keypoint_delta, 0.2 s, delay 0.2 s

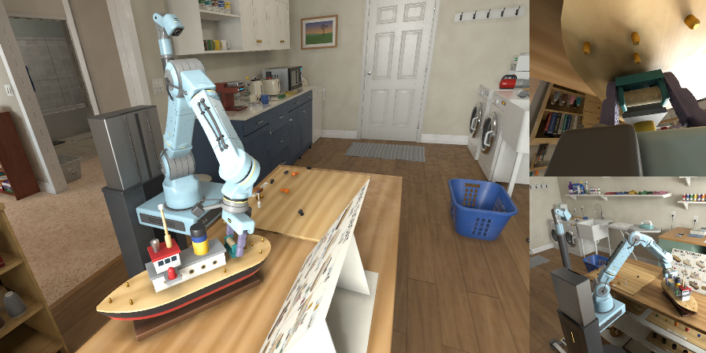R -118 444 642, -21 97 -15, 51 -3 -86, 51. Base. Camera 1390, -2 39 92, 100 6 0

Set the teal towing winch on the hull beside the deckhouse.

R500507500505500492496501508 B500500500
